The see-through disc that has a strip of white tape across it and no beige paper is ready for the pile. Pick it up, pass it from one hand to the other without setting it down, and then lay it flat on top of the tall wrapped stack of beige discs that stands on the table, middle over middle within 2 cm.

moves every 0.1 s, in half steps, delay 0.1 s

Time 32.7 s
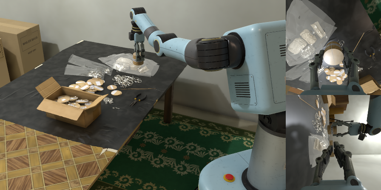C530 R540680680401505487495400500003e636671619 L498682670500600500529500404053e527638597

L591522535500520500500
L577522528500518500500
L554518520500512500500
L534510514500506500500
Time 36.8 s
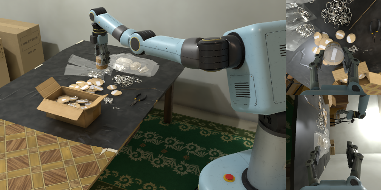C530 R553681682401505487495400500077e644676618 L449674639501600499565499424053e503629582

L428478424501484502500
L429480422498484501500
L433480420498486501500
L438478416500486500500
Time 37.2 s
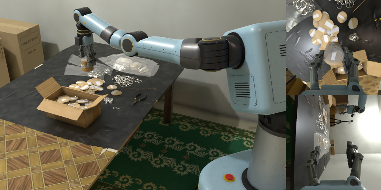C530 R553681682401505487495400500077e644676618 L434670623501600499574499433053e495628574

L440482412500486500500
L442484412500486500500
L444484411498488501500
L447488407498488501500
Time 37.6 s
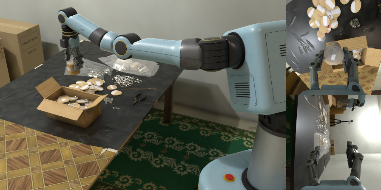C530 R553681682401505487495400500077e644676618 L421665604501600500580500440053e487626564

L451490406498488501500
L452496405500488500500
L456500403500490500500
L459504400500490500500
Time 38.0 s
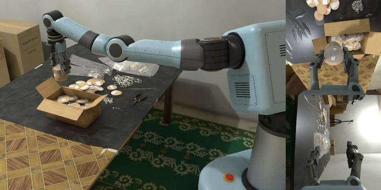C530 R553681682401505487495400500077e644676618 L411664584501600500585499447053e482624553

L463506398498492501500
L465512400498492501500
L470516400498494501500
L474522404500496500500
